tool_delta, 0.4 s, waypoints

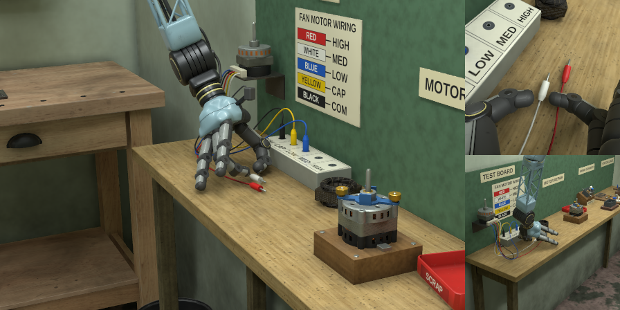R 29 506 1526, 44 76 -48, -65 -10 -75, 21, tips 0 -25 158, 30 121 160, 0 19 160, -30 124 157. Camera 522, -1 29 96, 100 3 0

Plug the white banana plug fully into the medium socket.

R496500515500500500487t500507500i500504496m500492500r500500500
